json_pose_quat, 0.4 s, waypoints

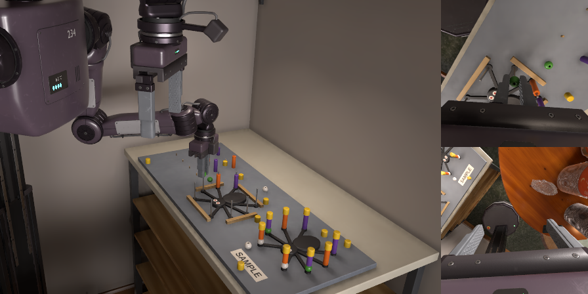R 454 -234 497, 0 0 -100, 0 -100 0, 110. L 363 368 89, 0 0 -100, 24 97 0, 16. Base. Camera 694 -865 745, -20 89 -40, 97 24 4
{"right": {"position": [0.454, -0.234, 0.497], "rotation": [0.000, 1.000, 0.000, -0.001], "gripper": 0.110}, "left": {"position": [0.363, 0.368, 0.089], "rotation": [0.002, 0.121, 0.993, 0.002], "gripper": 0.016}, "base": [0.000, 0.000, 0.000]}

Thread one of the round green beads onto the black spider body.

{"left": {"position": [0.363, 0.367, 0.048], "rotation": [0.001, 0.122, 0.993, 0.001], "gripper": 0.000}}
